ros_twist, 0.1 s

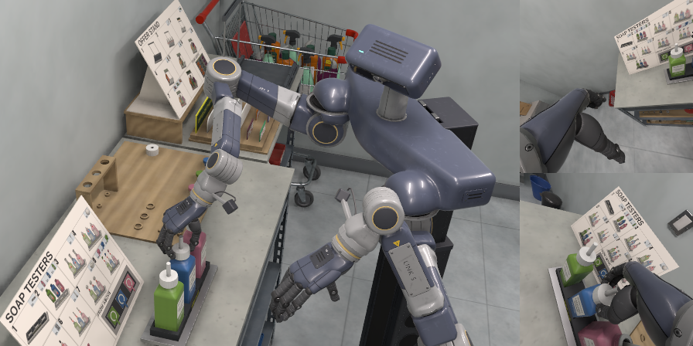R 499 -61 182, 0 1 -100, 99 16 0, 35, tips 14 22 124, 24 71 125, 6 72 125, -10 42 56, -22 42 51. L 349 350 381, 0 0 -100, -100 0 0, 96, tips 15 12 123, 21 -106 124, 4 -106 125, -13 -107 122, -28 -104 102. Base. Camera 745 1159 1286, -27 -77 -57, -95 29 6

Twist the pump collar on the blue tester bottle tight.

right_twist: {linear: {x: 0.005, y: 0.004, z: 0.000}, angular: {x: 0.00, y: 0.02, z: -2.09}}
right_gripper: {position: 0.020}
right_thumb: {thumb_x: 0.000, thumb_y: 0.000, thumb_z: 0.000}
right_index: {index_x: 0.000, index_y: 0.000, index_z: 0.000}
right_middle: {middle_x: 0.000, middle_y: 0.000, middle_z: 0.000}
right_ring: {ring_x: 0.000, ring_y: 0.000, ring_z: 0.000}
right_little: {little_x: 0.000, little_y: 0.000, little_z: 0.000}
left_twist: {linear: {x: 0.000, y: 0.000, z: 0.000}, angular: {x: 0.00, y: 0.00, z: 0.00}}
left_gripper: {position: 0.096}
left_thumb: {thumb_x: 0.000, thumb_y: 0.000, thumb_z: 0.000}
left_index: {index_x: 0.000, index_y: 0.000, index_z: 0.000}
left_middle: {middle_x: 0.000, middle_y: 0.000, middle_z: 0.000}
left_ring: {ring_x: 0.000, ring_y: 0.000, ring_z: 0.000}
left_little: {little_x: 0.000, little_y: 0.000, little_z: 0.000}
cmd_vel: {linear: {x: 0.000, y: 0.000}, angular: {z: 0.00}}
